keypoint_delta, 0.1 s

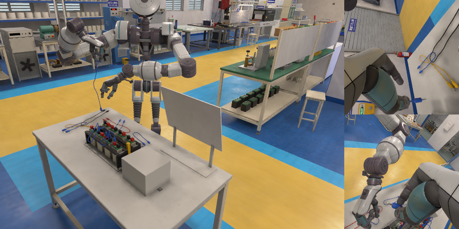R -490 395 1629, 3 100 0, 99 -3 -14, 1, tips 21 39 153, 25 66 155, 9 56 78. L -466 666 1635, -25 69 -68, 94 1 -33, 17, tips 21 -32 153, 23 -84 155, 9 -54 93. Base. Camera 920, 1 44 90, 100 -3 0

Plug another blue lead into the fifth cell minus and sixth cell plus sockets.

R500500500505499500496500501t503514497i502488495m500500500 L474514488536506504524508495t500500500i500500500m500500499 B500500500
